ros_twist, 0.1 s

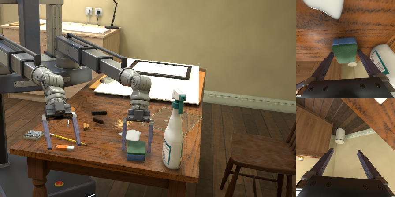R 824 -171 846, 78 -14 -62, 17 99 0, 80. L 862 85 784, 39 -28 -87, 58 81 0, 80. Camera 1750 -546 1361, -76 57 -33, 58 81 8

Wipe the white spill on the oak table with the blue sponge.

right_twist: {linear: {x: 0.000, y: 0.001, z: 0.000}, angular: {x: 0.00, y: 0.00, z: 0.00}}
right_gripper: {position: 0.080}
left_twist: {linear: {x: 0.000, y: 0.001, z: 0.000}, angular: {x: 0.00, y: 0.00, z: 0.00}}
left_gripper: {position: 0.049}
